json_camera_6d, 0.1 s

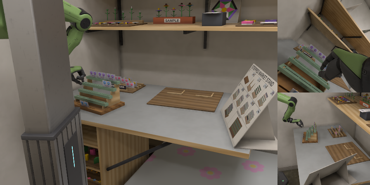R -318 -62 1519, 42 68 60, 49 -73 48, 0, tips 20 37 125, 21 57 126, 6 34 78, -10 33 67. Base. Camera 559, -3 -95 -30
{"arm": {"position": [-0.318, -0.062, 1.519], "rotation": [-0.767, -0.092, 0.635, 0.487, -0.728, 0.482], "gripper": 0.000, "thumb": [0.020, 0.037, 0.125], "index": [0.021, 0.057, 0.126], "middle": [0.006, 0.034, 0.078], "ring": [-0.010, 0.033, 0.067]}, "base": [0.000, 0.000, 0.000]}

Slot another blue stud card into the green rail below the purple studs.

{"arm": {"position": [-0.317, -0.058, 1.521], "rotation": [-0.767, -0.091, 0.635, 0.487, -0.727, 0.484], "gripper": 0.000, "thumb": [0.020, 0.037, 0.125], "index": [0.021, 0.057, 0.126], "middle": [0.006, 0.034, 0.078], "ring": [-0.010, 0.033, 0.067]}, "base": [0.000, 0.000, 0.000]}
